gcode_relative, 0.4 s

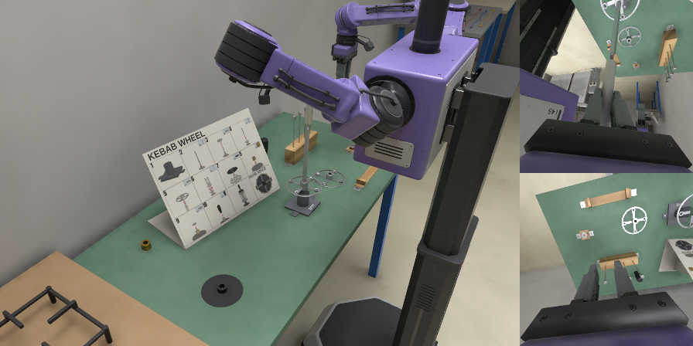R 380 -330 326, 0 0 -100, 0 100 0, 30. L 333 9 381, -34 -62 -71, 87 -49 0, 20. Base. Camera -180 1020 865, 47 -69 -55, -83 -56 0

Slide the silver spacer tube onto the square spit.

T2 G91 G1 X0.3 Y0.8 Z-8.5 A0.0 B0.0 C0.0 S0.0
